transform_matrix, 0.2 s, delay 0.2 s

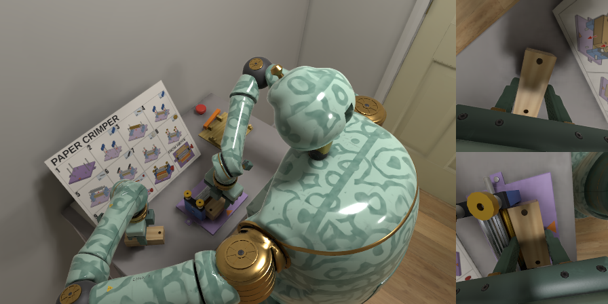R 330 14 55, 14 -1 -99, -99 1 -14, 43. L 440 239 39, 0 0 -100, 68 -74 -1, 43. Base. Camera -38 448 996, 39 -50 -78, -78 -62 1
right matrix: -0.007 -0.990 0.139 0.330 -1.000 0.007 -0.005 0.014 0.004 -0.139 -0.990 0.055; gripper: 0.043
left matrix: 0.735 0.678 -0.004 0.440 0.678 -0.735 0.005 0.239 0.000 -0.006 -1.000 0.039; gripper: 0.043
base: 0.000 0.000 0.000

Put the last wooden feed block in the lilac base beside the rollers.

right matrix: -0.007 -0.990 0.138 0.330 -1.000 0.007 -0.006 0.014 0.005 -0.138 -0.990 0.056; gripper: 0.058
left matrix: 0.736 0.677 -0.001 0.440 0.677 -0.736 0.006 0.240 0.003 -0.005 -1.000 0.038; gripper: 0.032
